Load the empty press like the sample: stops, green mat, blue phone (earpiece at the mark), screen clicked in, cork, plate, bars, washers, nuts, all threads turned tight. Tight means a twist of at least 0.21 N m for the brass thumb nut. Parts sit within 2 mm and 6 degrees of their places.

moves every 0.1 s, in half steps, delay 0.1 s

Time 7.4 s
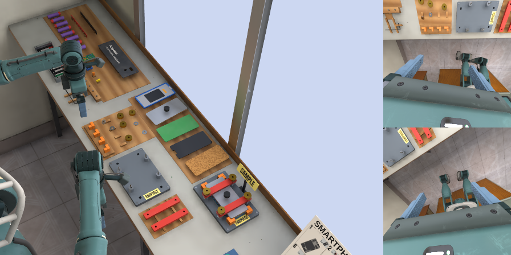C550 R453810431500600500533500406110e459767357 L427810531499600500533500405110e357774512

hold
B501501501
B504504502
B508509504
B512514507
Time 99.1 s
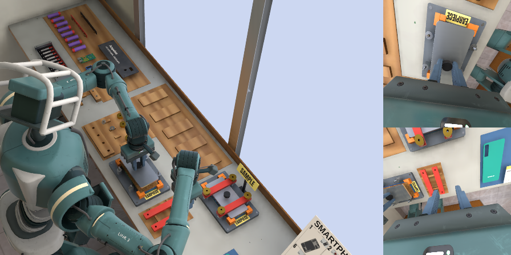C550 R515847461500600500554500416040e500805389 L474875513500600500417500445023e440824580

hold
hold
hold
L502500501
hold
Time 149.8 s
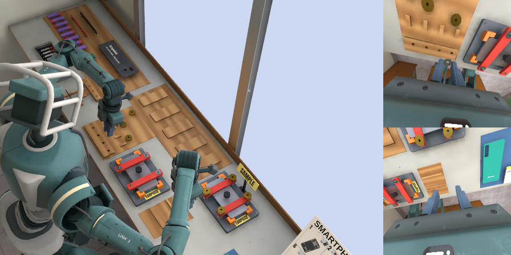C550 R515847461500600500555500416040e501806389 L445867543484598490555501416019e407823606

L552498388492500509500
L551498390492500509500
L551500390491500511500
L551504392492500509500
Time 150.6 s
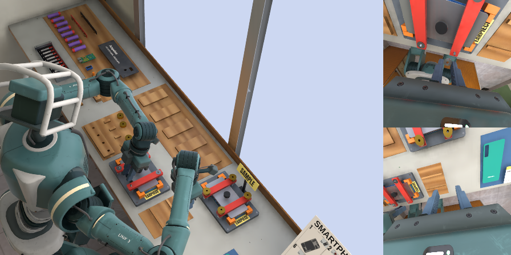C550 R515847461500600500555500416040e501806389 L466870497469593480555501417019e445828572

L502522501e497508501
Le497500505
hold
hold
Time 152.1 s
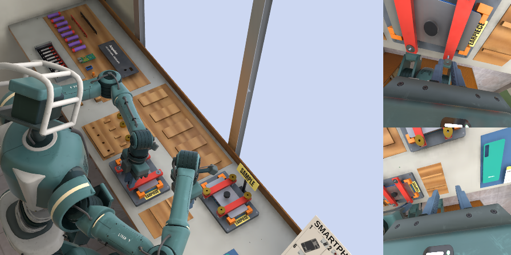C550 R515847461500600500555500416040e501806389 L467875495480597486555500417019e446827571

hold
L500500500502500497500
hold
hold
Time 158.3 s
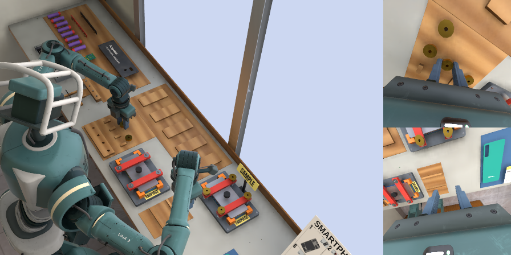C550 R515847461500600500555500416040e501806389 L454889574500600500576500435026e389827610

L501470498500496500500
L504444493500484500500
L510428480500470500500
L527438451500460500500
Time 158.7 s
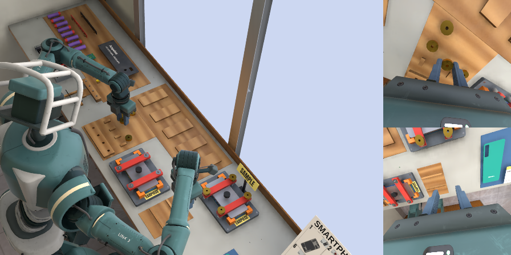C550 R515847461500600500555500416040e501806389 L455880573500600500581500442026e389824610

L546460422499456502500e586480482
L556482407499454502500
L558496404500454500500
L557500401498452499500
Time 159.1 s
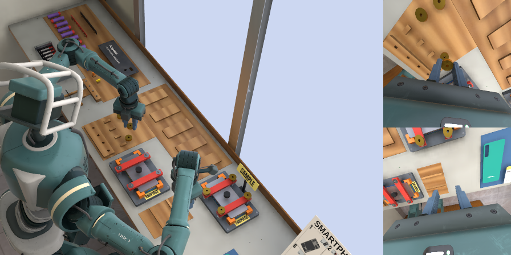C550 R515847461500600500555500416040e501806389 L465872556499600500596501472026e406820606

L556500403498454499500
L551500411501458498500
L545502424501464498500
L530508450498480499500
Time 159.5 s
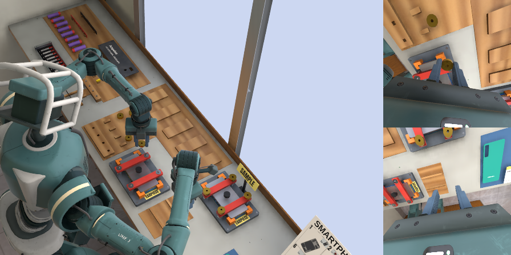C550 R515847461500600500555500416040e501806389 L477873536499600501600501505026e427821594

L515514477498492499500
L504510493
hold
hold
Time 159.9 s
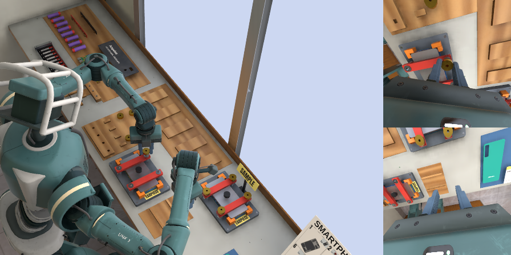C550 R515847461500600500555500416040e501806389 L480875531500600500599500512026e433822589

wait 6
L500502500
L500506500e500498500
L500508500e500498500
L500506500e500498500
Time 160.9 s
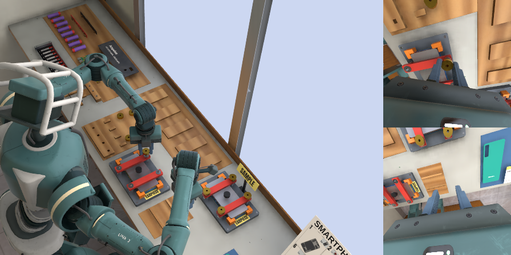C550 R515847461500600500555500416040e501806389 L480875531500600500599500511026e433822589

L500506500
L500506500
L500506500
L500504500500500500507
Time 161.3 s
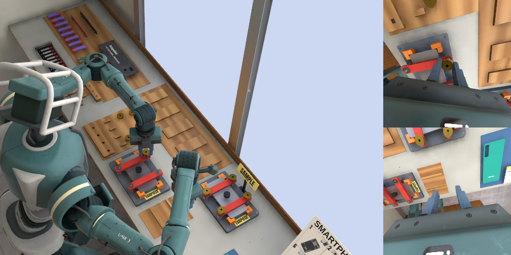C550 R515847461500600500555500416040e501806389 L480877531500600500599500511025e433822589

hold
hold
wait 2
L498500499500548500500
L498500499500596500500
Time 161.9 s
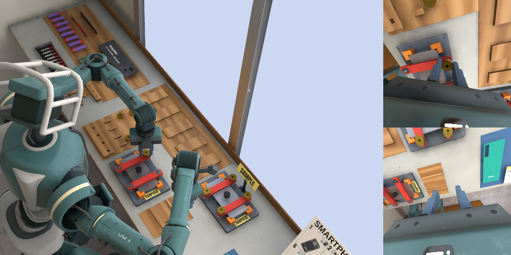C550 R515847461500600500555500416040e501806389 L480877531500600500599500511025e433823589

L498500499500610500500
L498500499500610500500
L498500499500612500500e499492502
L497500501500612500500
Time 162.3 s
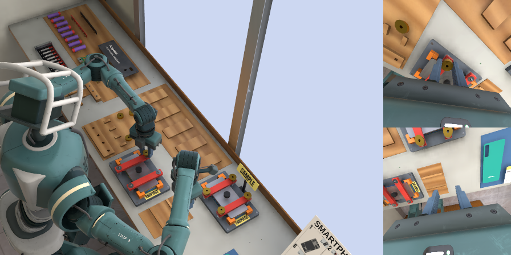C550 R515847461500600500555500416040e501806389 L480877531500600500579500439025e433823589

L497500501500612500500
L497500501502612501500
L497500501502612501500
L497502501500612500500e500494500
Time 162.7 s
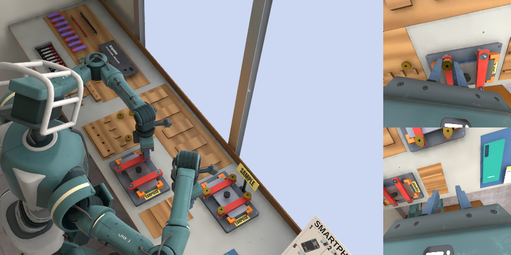C550 R515847461500600500555500416040e501806389 L480877531500600500506500400025e433822589

L498502503500612500500
L498502503502612501500
L498502503502612501500
L498502503502610501500
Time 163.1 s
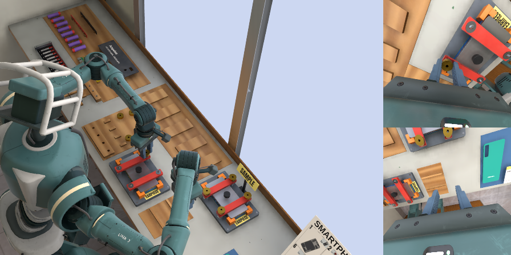C550 R515847461500600500555500416040e501806389 L480877531500600499429499430025e433822589

L499502504501610498500e500492500
L499502504501612498500
L501502503501612498500
L501502503503610499500
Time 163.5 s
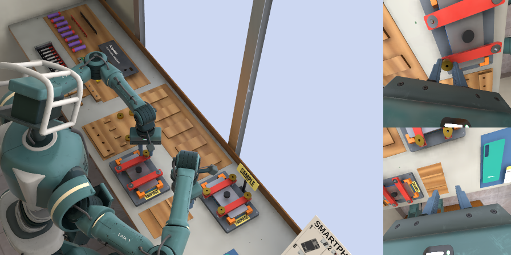C550 R515847461500600500555500416040e501806389 L480877531500600499400500507025e433821589

L501502503501610498500
L501502503500612500500e499492502
L501502503500612500500
L502502501501612498500
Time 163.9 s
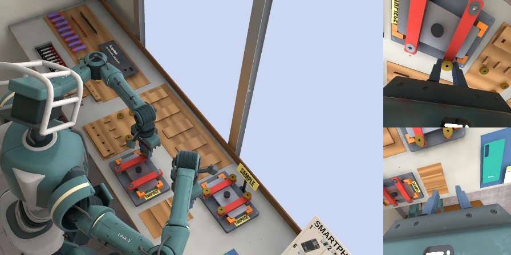C550 R515847461500600500555500416040e501806389 L480877531499600499439500579025e433821589

L502502501501610498500
L502502501500610500500
L502502501500612500500
L502502501501604498510e499494502
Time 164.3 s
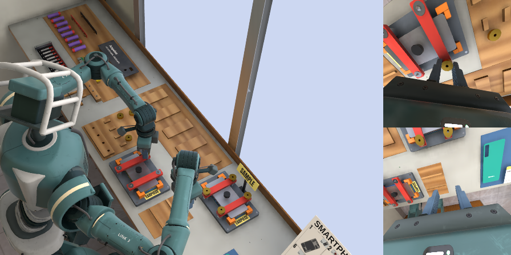C550 R515847461500600500555500416040e501806389 L480877531499600500519500598025e433821589

L502502501501566498509
L500502500500518500500
L501498498500456500500
L500498500500408500500
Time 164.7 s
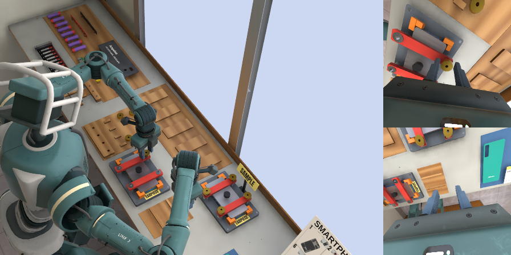C550 R515847461500600500555500416040e501806389 L480878531500600500564500577034e433820589

L500500500500388500500
L500500500500384500500e499498502
L500500500500384500500
L499500502500384500500
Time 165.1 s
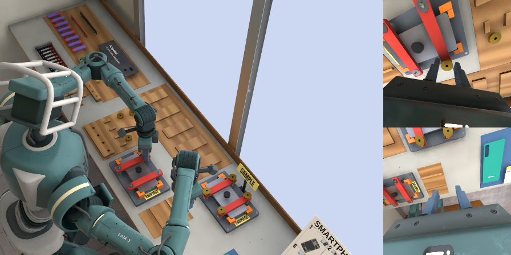C550 R515847461500600500555500416040e501806389 L480877531500600500491500600034e433821589

L499500502500384500500e500498500
L500500500500384500500
L500500500500384500500
L500500500500384500500
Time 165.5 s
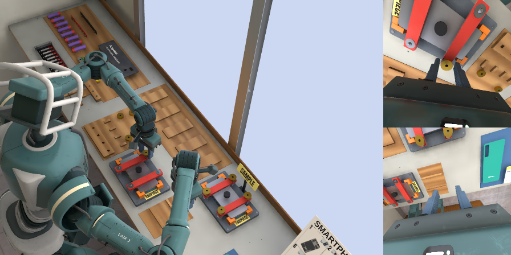C550 R515847461500600500555500416040e501806389 L480877531500600500417500556034e433821589

L500500500500384500500e500502500
L500500500500384500500
L498500499500384500500
L498502499500384500500e499496502
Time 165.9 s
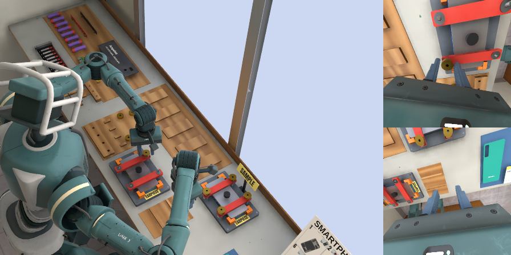C550 R515847461500600500555500416040e501806389 L480877531500600500404500471034e433822589

L500500500500384500500
L500500500498384499500
L500500500498384499500
L500500500499384502500
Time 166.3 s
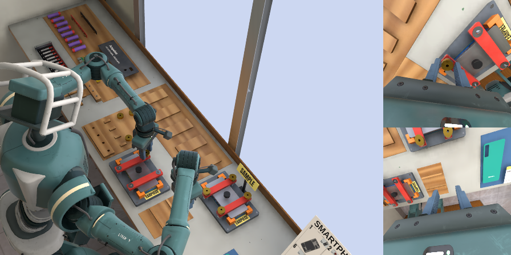C550 R515847461500600500555500416040e501806389 L480877531500600500462500408034e433822589

L501500498499384502500e500500500
L501500498500384500500
L500500500500384500500
L500500500500384500500e499500502
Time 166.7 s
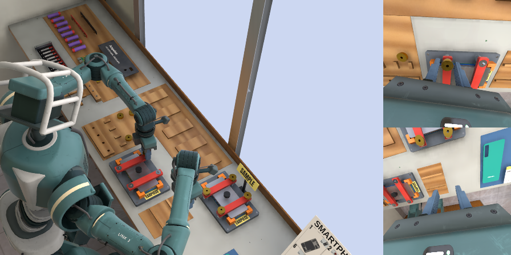C550 R515847461500600500555500416040e501805389 L480877531500600500548500412034e433822589

L500500500500384500500
L501500498500384500500
L500500500500384500500
L500500500500392500489
